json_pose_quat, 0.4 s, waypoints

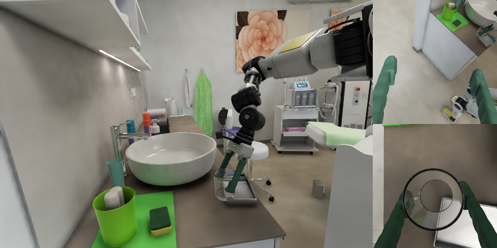R 442 -388 854, 44 6 -90, 13 -99 0, 78. L 323 458 1273, 51 -64 -58, -74 -67 9, 124. Camera 627 198 1220, -9 -97 -22, -99 11 -7
{"right": {"position": [0.442, -0.388, 0.854], "rotation": [0.016, -0.972, -0.063, -0.226], "gripper": 0.078}, "left": {"position": [0.323, 0.458, 1.273], "rotation": [0.222, 0.821, -0.342, 0.400], "gripper": 0.124}}

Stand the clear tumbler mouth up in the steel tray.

{"right": {"position": [0.382, -0.445, 0.848], "rotation": [0.000, -0.974, 0.006, -0.226], "gripper": 0.068}}
